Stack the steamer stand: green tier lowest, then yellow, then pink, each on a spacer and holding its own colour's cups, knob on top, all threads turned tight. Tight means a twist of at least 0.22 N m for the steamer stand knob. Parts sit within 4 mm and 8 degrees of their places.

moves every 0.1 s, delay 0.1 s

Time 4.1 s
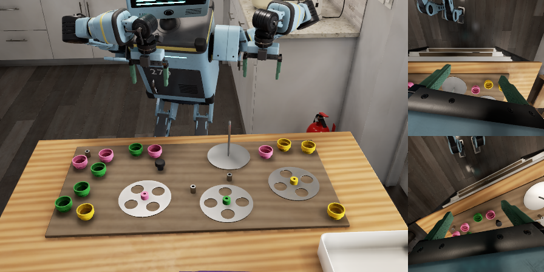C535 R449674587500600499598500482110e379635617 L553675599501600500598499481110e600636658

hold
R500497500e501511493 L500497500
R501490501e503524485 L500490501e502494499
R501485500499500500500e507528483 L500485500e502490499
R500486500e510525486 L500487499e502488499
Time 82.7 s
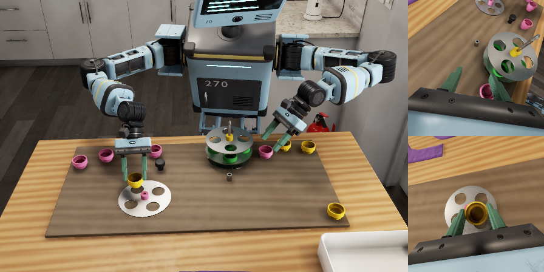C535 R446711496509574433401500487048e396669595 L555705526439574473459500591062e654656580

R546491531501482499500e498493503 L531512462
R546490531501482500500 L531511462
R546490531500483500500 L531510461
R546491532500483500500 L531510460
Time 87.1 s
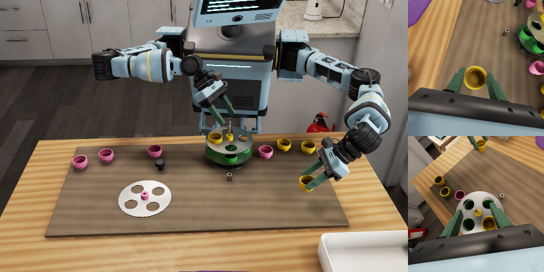C535 R522686545557575465447500415062e413653579 L575708488433574501502500600049e635665561

R545522510500486499500e533510479 L463487530500518500500
R545525511500484500500 L462489531500519500500
R545524512500483500500 L462490531500519500500
R545523514500483499500 L462491530500518500500e483494491
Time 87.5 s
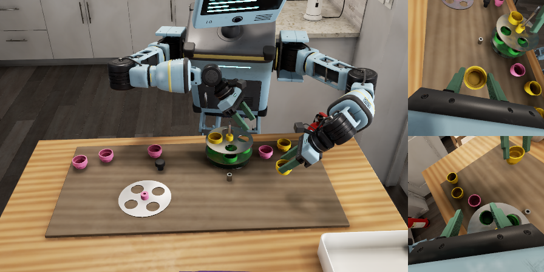C535 R541696549563575477466500406062e428657570 L558703501436575520530500595049e631663558

R544522516500484499500 L462493531501518500500e480493490
R544522515500488500500 L461494531501518500500
R543523511500493500500 L462496531500518500500
R538523505 L462497531500518501500
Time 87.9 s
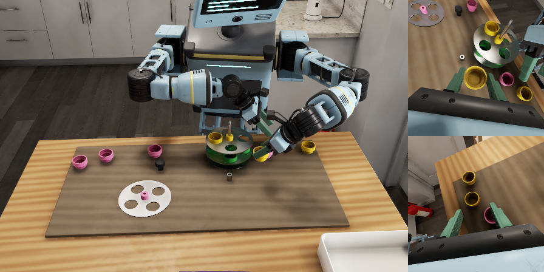C535 R561706555566575491486500401062e445664563 L541700515444575536554500584049e623660554

R531522501 L463497531500518500500
R522518500 L465498529500517500500
R514512499 L470498526500515500500e472496492
R507506499 L479500519501511500500
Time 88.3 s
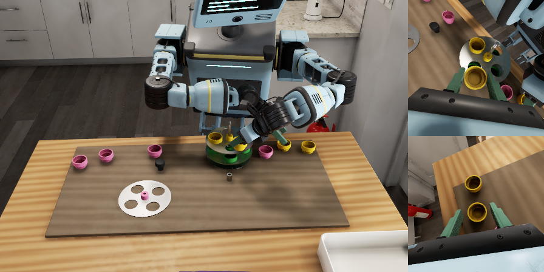C535 R573714555566574492488500401062e459670562 L525699528455575550574500567049e611660550

L487500513501507500500
L494501506
hold
hold
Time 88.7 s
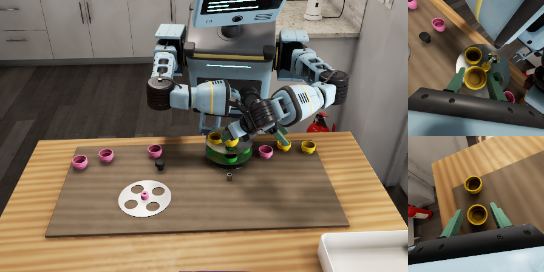C535 R574715555566574492487500401062e461671562 L520699532460574554580499560049e604659548

L500505502494500497500
L499509503489500493500
L499509503491500494500
R500501500 L500509501496500497500
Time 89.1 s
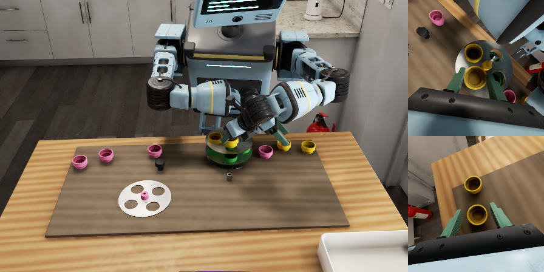C535 R574715555566574492487500401062e461671562 L520701533465581546580500560049e605657549

R501505500 L500509500
R501509500 L500508500
R500511500 L501507499505500503500
R499511500 L501507498509500506500
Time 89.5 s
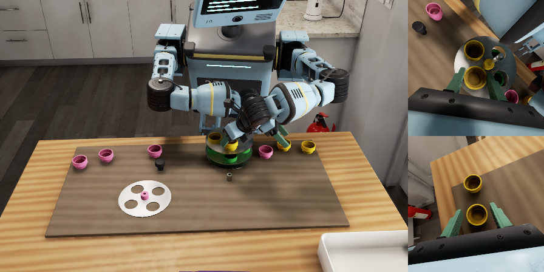C535 R574718555566574492487500401062e461672562 L520705533466582546580500560049e604658548

R500508500 L501506498508500506500
R500505500e501499500 L501504499505500504500
hold
hold
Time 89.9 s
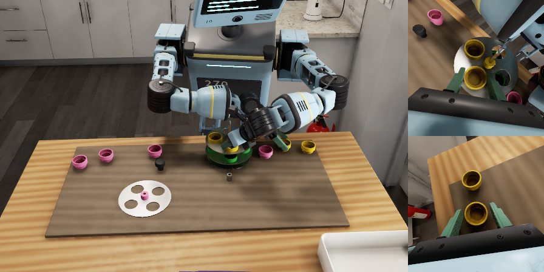C535 R574721555566574492487500401062e461674562 L521707533460574554580500560049e605664548

L500501500
R500500499500500500484 L500501500500500500509
hold
hold
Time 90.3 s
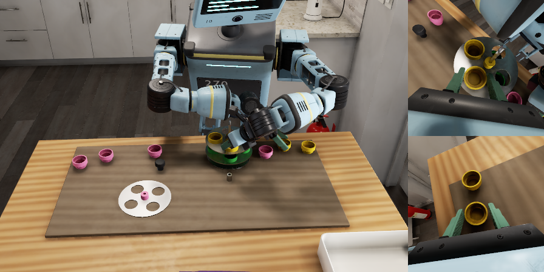C535 R574721555566574492487500401049e461674562 L521707533460574554580500560057e605664548

hold
R498495501 L500496500
R494485502 L500488500
R486474506499502500500 L505483498500496500500
R476468512500506500500 L513483495500490500500e521488506
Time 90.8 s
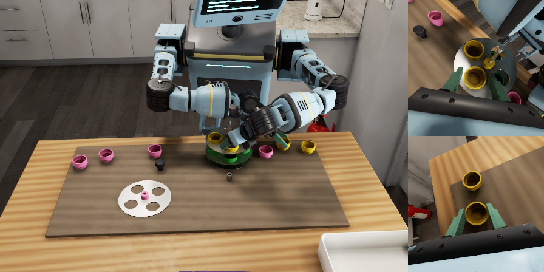C535 R573718555566574491487500401048e460672562 L521705533460574554580500560058e605663548

R466471516500511500500 L523488492500486500500
R459478519500515500500 L530494489500483500500
R454483515500517500500e463485508 L534498487500482500504
R451484506500517500500e462485511 L535500487500481500500
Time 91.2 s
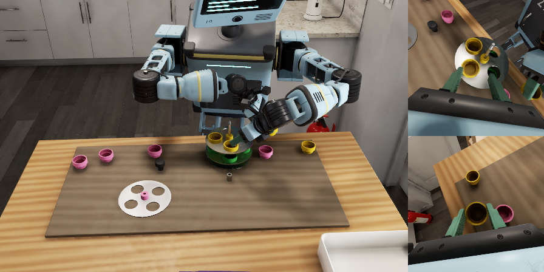C535 R559706562565574481473500404048e447664563 L530700529450574545567500574058e617660552

R449484496500517501500e460486514 L536501488500481500500
R449483488501517501500e460487517 L536502490500482500500
R452484484500517500500 L536502492500482500500
R456489483500515500500 L537505494500481500500
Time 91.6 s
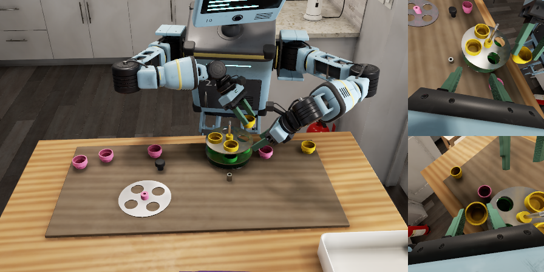C535 R538698561558574466449500414048e430658569 L545700524440574529544500590062e634659561

R466493486500511501500 L537503496500481500500
R478501491501506501500 L538505498500482500500
R488505495 L535508499500483500500
L530511499500484500500
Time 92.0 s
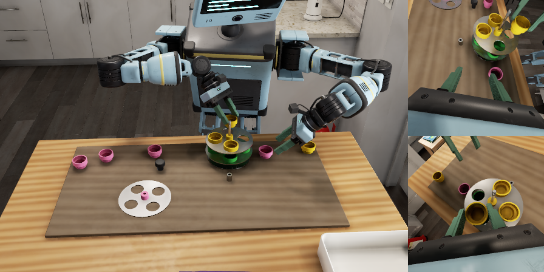C535 R523696556551574457436500424048e418658575 L562702523434574511517500599062e649661574

L522512499500487500500
L513512499500491500500
L505509500500495500500
L501504500
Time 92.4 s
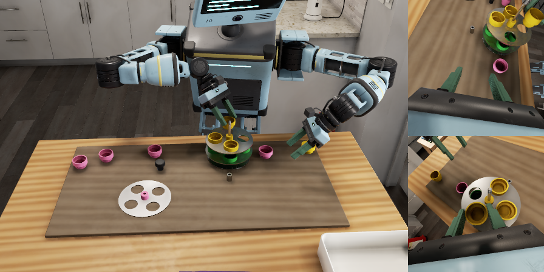C535 R522696555551574457435500424048e416658576 L572707522433574498497500600062e657664583

L500501500
hold
hold
R501505499504500505500
R501510498508500509500e515487493
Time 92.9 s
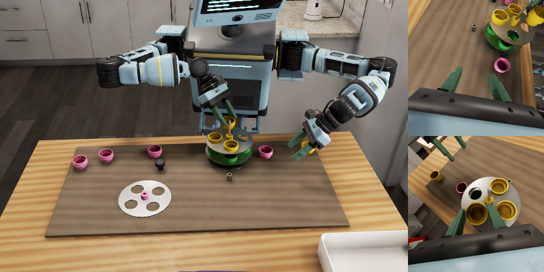C535 R522696555551574457435500424048e417658576 L572708522433574497495501600062e657664584

R502510498506500508500e514491493
R501508499503500504500e507499496 Le501497501
R500509501
R499506500
